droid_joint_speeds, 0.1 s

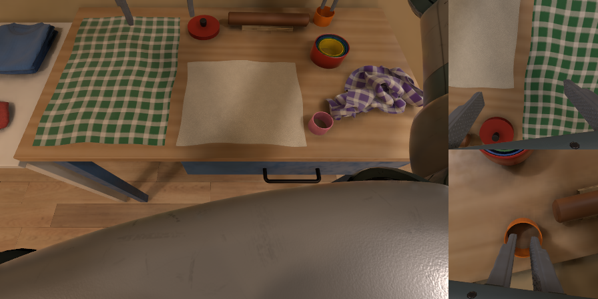R joints 84 40 -74 41 -102 95 -145, 757 -524 898, -1 1 -100, 58 81 0, 22. L joints 96 16 -77 90 -84 104 -105, 609 23 1042, 0 0 -100, 0 100 0, 128. Torso joints 648. Base. Head -13 66. Camera 115 -15 1350, 39 -9 -92, -22 -98 0

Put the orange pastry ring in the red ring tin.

[-0.07, -0.03, -0.01, -0.05, 0.00, -0.08, -0.02, 0.83, 0.00, 0.00, 0.00, 0.00, 0.00, 0.00, 0.00, 0.00, 0.000, 0.000, 0.000, 0.00, 0.00, 0.00]
